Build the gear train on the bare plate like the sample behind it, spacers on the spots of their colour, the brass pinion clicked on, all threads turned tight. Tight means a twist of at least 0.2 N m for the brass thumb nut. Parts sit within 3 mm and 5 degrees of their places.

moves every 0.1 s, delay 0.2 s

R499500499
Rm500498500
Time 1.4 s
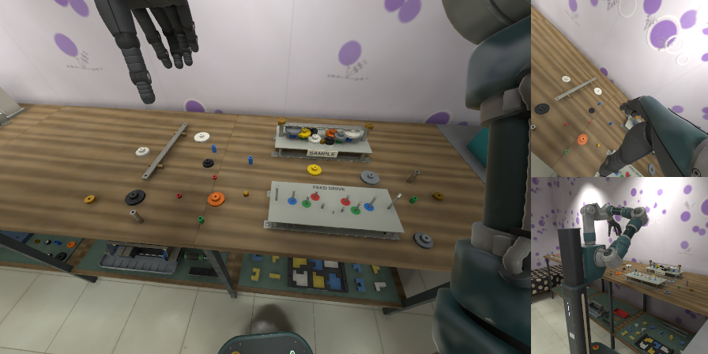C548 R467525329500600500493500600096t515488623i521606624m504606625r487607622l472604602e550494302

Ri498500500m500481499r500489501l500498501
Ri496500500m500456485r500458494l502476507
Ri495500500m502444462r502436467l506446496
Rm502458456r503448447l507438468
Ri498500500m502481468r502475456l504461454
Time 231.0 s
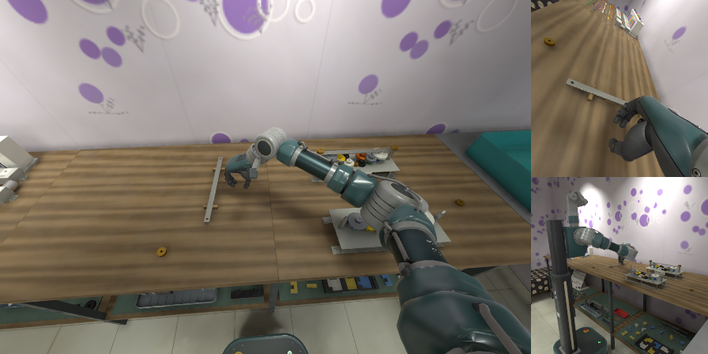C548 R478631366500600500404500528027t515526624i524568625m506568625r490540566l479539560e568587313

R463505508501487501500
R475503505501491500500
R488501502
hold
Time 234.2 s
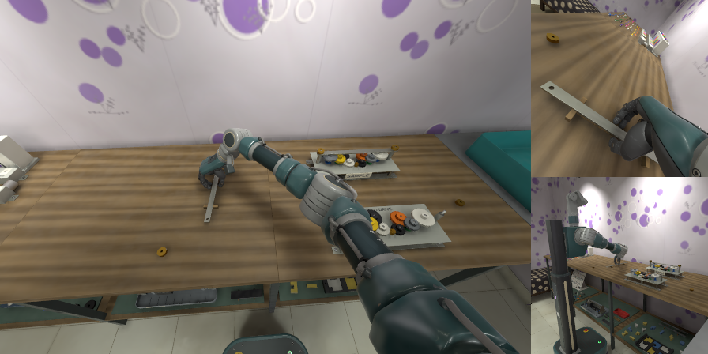C548 R457640372500600500400500499023t515527624i524566625m506566625r490540566l479539560e537586317

Rt500504500i500495500m500495500
Rt500501500i500499500m500499500
Rt500506499i499498499m500498499r500500498l500500499
Rt501509497i499497498m499497498r500500497l500500497
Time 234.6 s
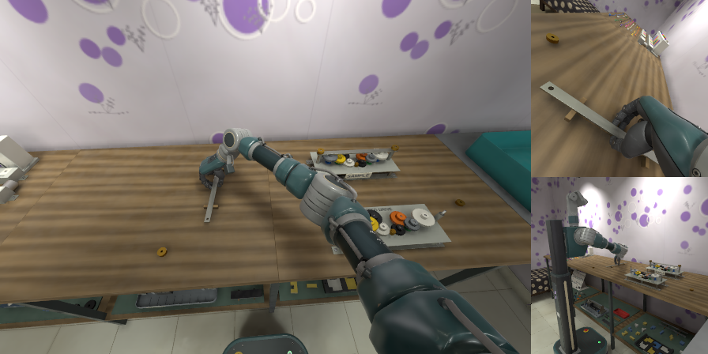C548 R457640372500600500400500499015t515530625i524561626m507561626r490540566l479539560e537586317

Ri499496498
Rt501510497i499494498m500495498r500500497
Rt501509498i499494499r500500497l501500498
Rl501500498
Rr500500497l500500498
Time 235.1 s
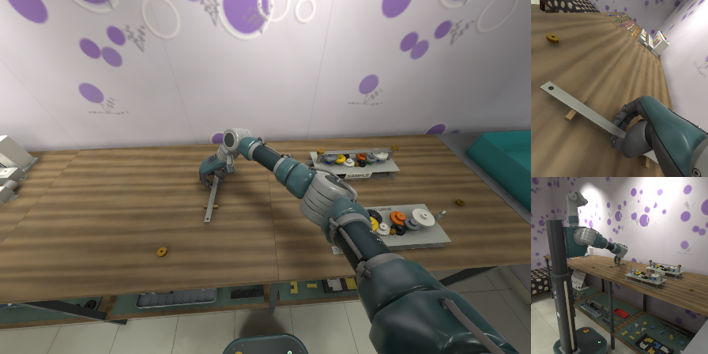C548 R457640372500600500400500499014t515532624i524561625m506561625r490540563l479539557e537586317

R500495498r500500497l500500498
R501486498
R507479497500501500500r500501497l500501498
R517477494500503500500e526494503
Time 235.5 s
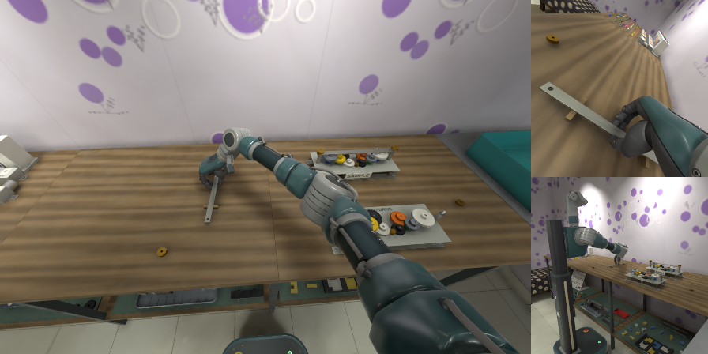C548 R457639372500600500400500499014t515531624i524560626m507560625r491540559l479539554e538586317

R529480490500507499500e542498500
R540483486501513499500r499501499l500501499e555501496
R548486483501517499500e562503490
R552487481500518499500e563500485
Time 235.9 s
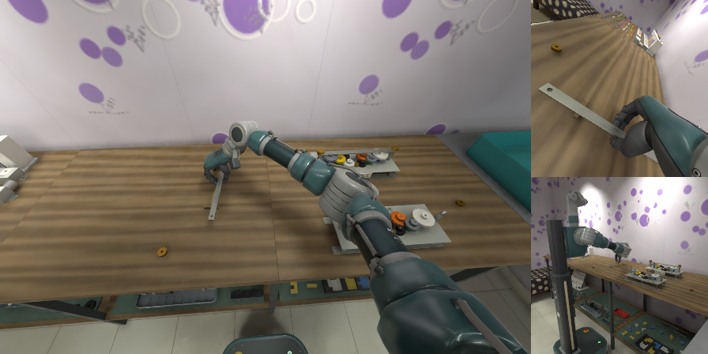C548 R465631370500600501400500506014t515531624i524560626m507560625r491541557l479540552e548584318

R553488481500518499500r500502499l500501499
R554489481500517499500
R554489481500517499500
R554489481500517499500
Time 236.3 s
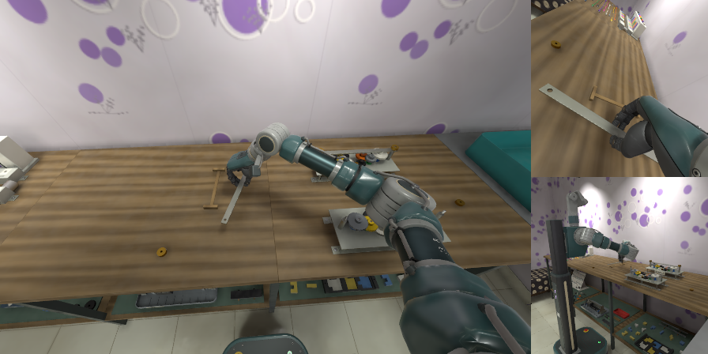C548 R486626363501600502405501531014t515531625i524560626m507560625r490542556l478542551e573585312

R554489481500517499500
R554489481500517499500
R554489481500517499500
R554489481500517498500
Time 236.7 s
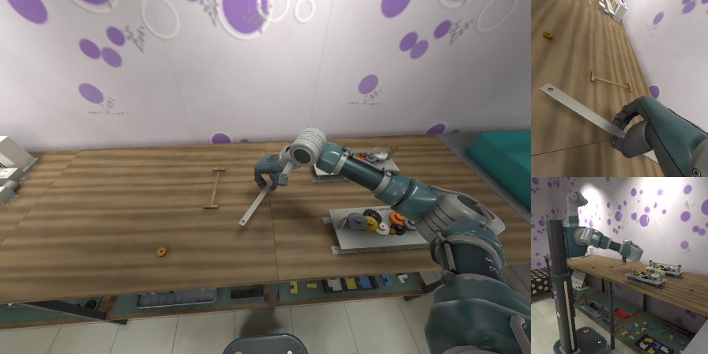C548 R508622356502600502415501553014t515531625i524560626m507560625r490543556l478542551e594583301

R554489481500517498500
R554489481500517499500
R554489481500517499500e534470456
R554489481501517499500
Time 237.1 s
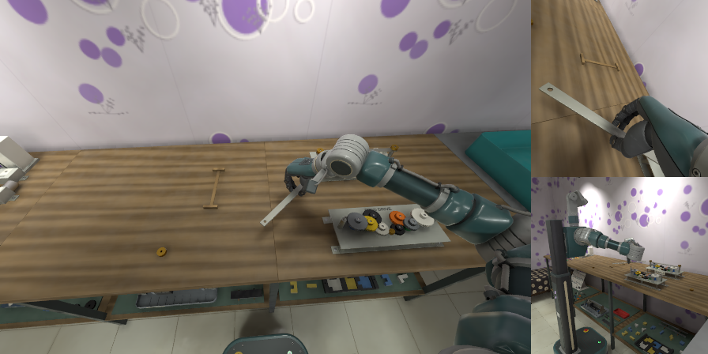C548 R530618348504600501430502572014t515531625i524560626m507560625r490543556l478542551e611577286

R554488482501518499500
R554489481500518499500
R554488482500517498500
R554489481500517498500
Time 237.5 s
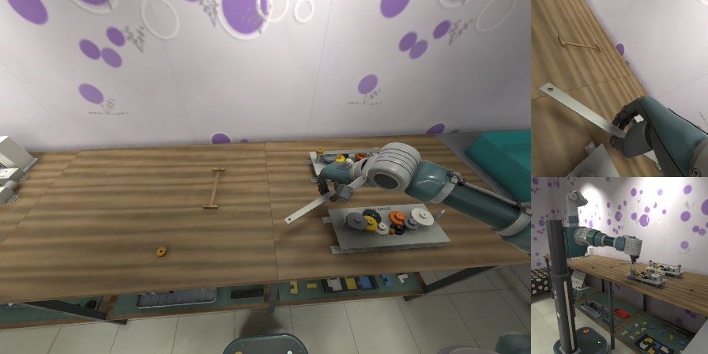C548 R553614341505600501450501587014t515531625i524560626m507560625r490543556l478542551e623565267

R554489482500517499500
R554489481500518499500
R551491483501517499500
R545495485501517499500
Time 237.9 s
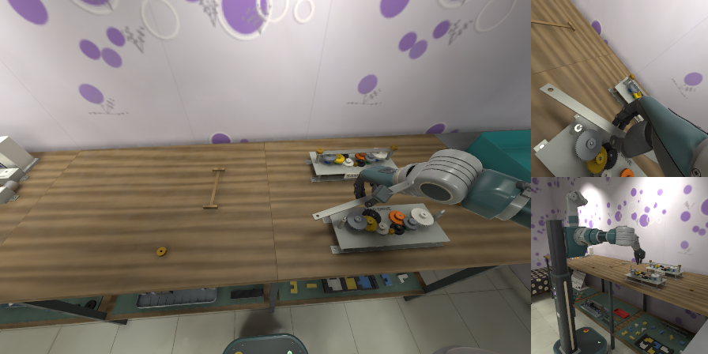C548 R578609333507600500475502597014t515531625i524560626m507560625r490543556l478542551e628546243

R535502488500513499500
R523507492
R512509495
hold
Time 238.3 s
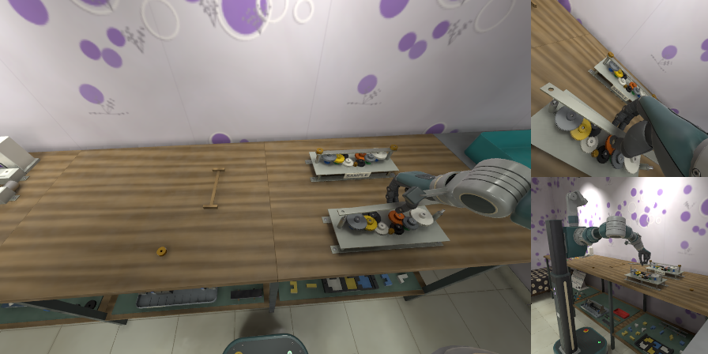C548 R592609329508600499492501600014t515531625i524560626m507560625r490543556l478542551e627538235

hold
hold
hold
R499499499
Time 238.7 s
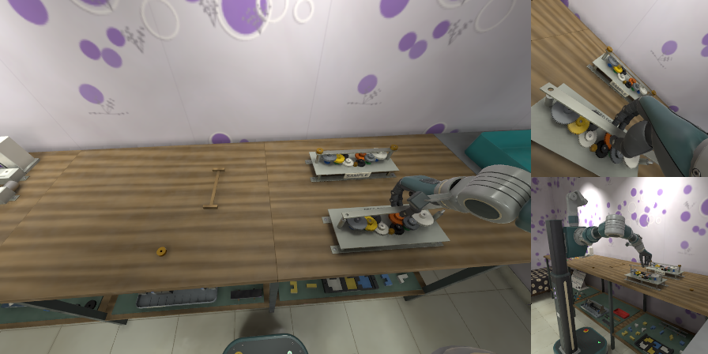C548 R594611328508600499492502600014t515531625i524560626m507560625r490543556l478542551e627537233

hold
hold
hold
hold
hold
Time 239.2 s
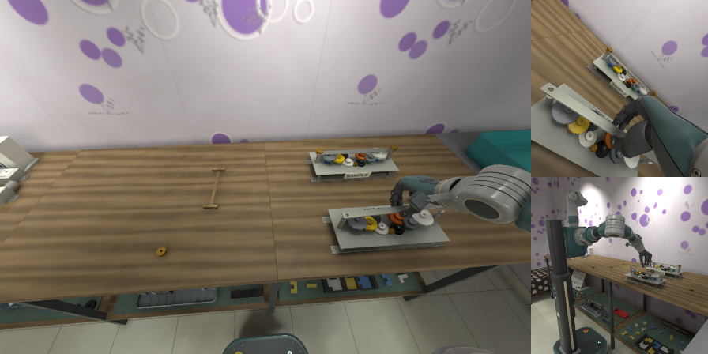C548 R594611328508600499492502600014t515531625i524560626m507560625r490543556l478542551e627537233

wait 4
R498498499
hold
hold
Rt500510497i500496499m499496499
hold
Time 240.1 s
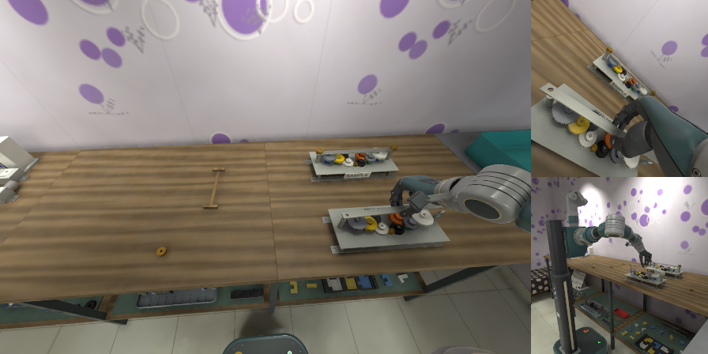C548 R594611328508600499492502600014t515531625i524560626m507560625r490543556l478542551e627537233

hold
hold
hold
hold
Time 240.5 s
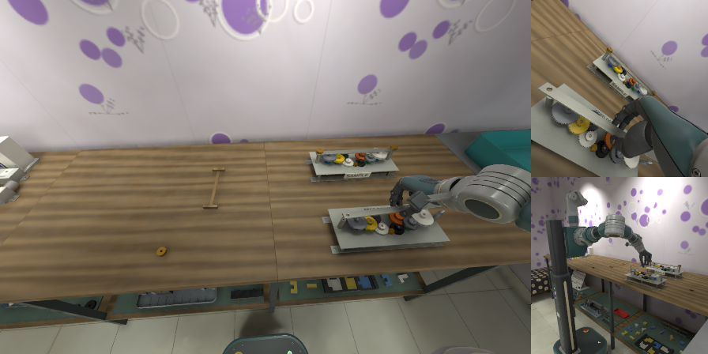C548 R594611328508600499492502600014t515532624i524561626m506561626r490543556l478542551e627537233

R499502500502502499500
R499504500503503498500
R498506500503502498500
R498506500
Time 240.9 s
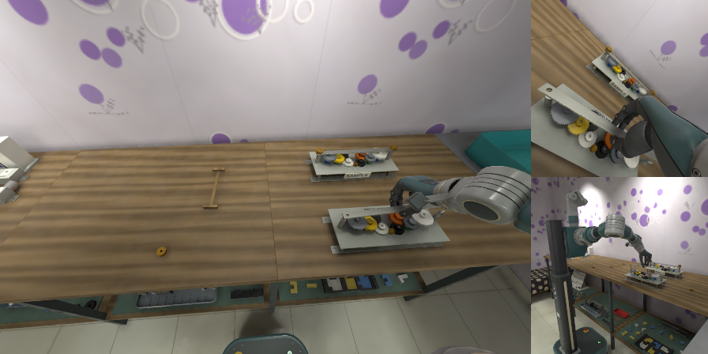C548 R594611328509600500494500600014t515532624i524561626m506561626r490543556l478542551e627537233

R498506500501500499500
R499506500
hold
Ri499495498m500494497
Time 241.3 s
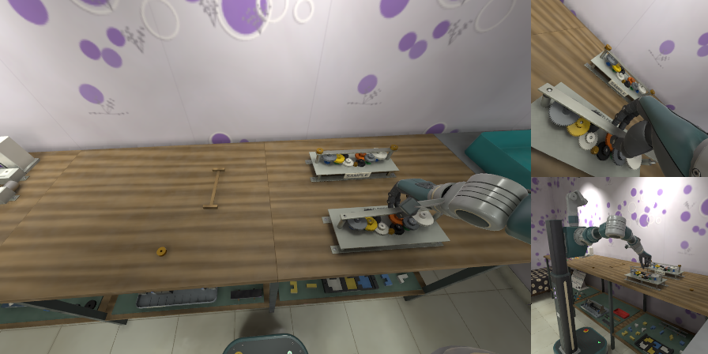C548 R594614329510599502495498600014t515532624i524561626m506561626r490543556l478542551e627538234

hold
hold
hold
hold
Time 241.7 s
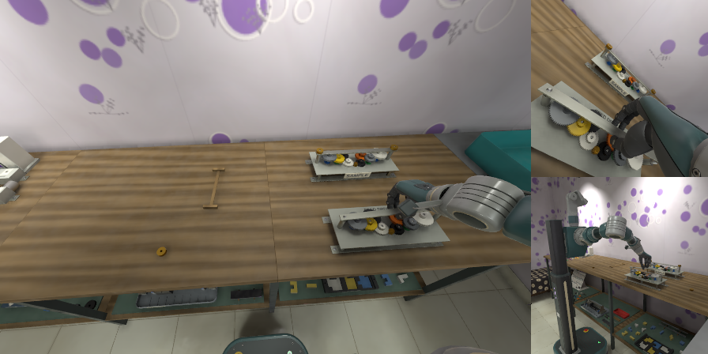C548 R594615329510599502495498600013t515532624i524560625m506560625r490543556l478542551e627538234

hold
hold
hold
Rt502509498
